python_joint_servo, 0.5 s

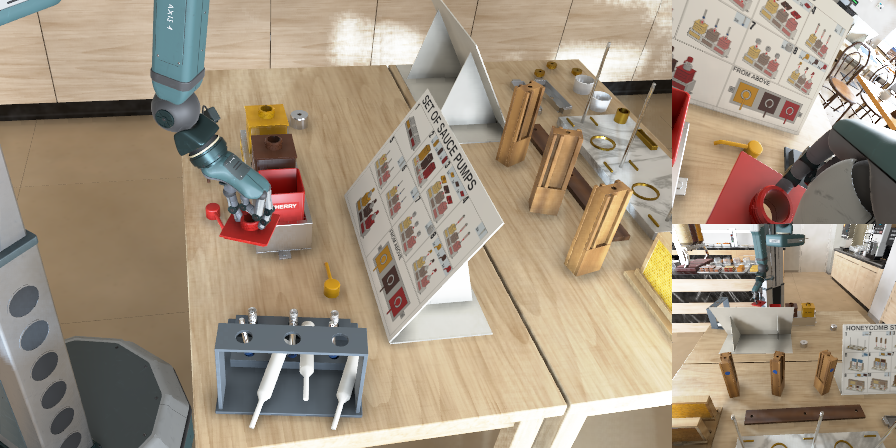R joints 77 74 114 -46 6, 179 -424 945, 7 1 -100, 14 -99 0, 17, tips 15 25 124, 15 69 125, 7 45 63. Torso joints 967. Base. Camera -565 -998 1723, 68 37 -64, 52 -85 7
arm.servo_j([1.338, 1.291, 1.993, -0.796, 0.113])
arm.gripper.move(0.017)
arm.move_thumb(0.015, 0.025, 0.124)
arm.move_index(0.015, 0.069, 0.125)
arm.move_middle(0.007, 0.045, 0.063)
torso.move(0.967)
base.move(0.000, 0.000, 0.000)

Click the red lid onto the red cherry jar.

arm.servo_j([1.110, 1.167, 2.030, -0.701, 0.115])
arm.gripper.move(0.002)
arm.move_thumb(0.016, 0.035, 0.121)
arm.move_index(0.016, 0.058, 0.123)
